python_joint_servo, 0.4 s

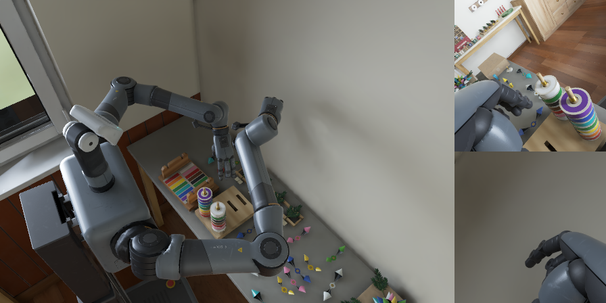R joints 77 49 -62 109 50 -45 46, 630 78 517, 33 30 -90, 65 62 44, 48, tips 17 2 124, 27 90 125, 6 44 75, -13 40 66. L joints 45 67 -52 112 108 -68 -54, 471 153 250, -8 3 -100, 16 99 2, 96, tips 16 12 122, 29 -104 124, 6 -107 125, -18 -107 121. Torso joints 794. Camera 68 -662 1479, 29 55 -78, 88 -48 -1
right.servo_j([1.343, 0.861, -1.090, 1.895, 0.865, -0.779, 0.802])
right.gripper.move(0.048)
right.move_thumb(0.017, 0.002, 0.124)
right.move_index(0.027, 0.090, 0.125)
right.move_middle(0.006, 0.044, 0.075)
right.move_ring(-0.013, 0.040, 0.066)
left.servo_j([0.788, 1.173, -0.899, 1.948, 1.884, -1.190, -0.948])
left.gripper.move(0.096)
left.move_thumb(0.016, 0.012, 0.122)
left.move_index(0.029, -0.104, 0.124)
left.move_middle(0.006, -0.107, 0.125)
left.move_ring(-0.018, -0.107, 0.121)
torso.move(0.794)

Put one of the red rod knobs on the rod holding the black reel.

right.move_index(0.028, 0.091, 0.125)
right.move_ring(-0.013, 0.040, 0.067)
left.servo_j([0.732, 1.119, -0.917, 1.787, 1.869, -1.201, -1.153])
left.gripper.move(0.066)
left.move_thumb(0.016, -0.010, 0.123)
left.move_index(0.027, -0.091, 0.125)
left.move_middle(0.006, -0.089, 0.125)
left.move_ring(-0.016, -0.090, 0.121)
